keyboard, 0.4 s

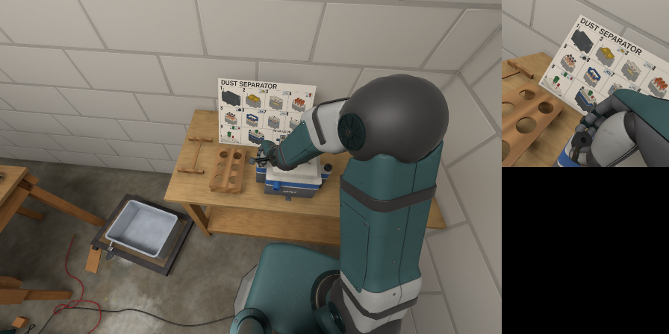R 37 674 447, -27 96 2, 5 -1 100, 19, tips 13 28 124, 22 60 125, 4 65 125. Base. Head 21 58. Camera 826, 0 85 53, 100 0 0

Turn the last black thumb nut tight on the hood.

> z7 thumb -12 -32 10 index 2 21 7 middle 0 15 4
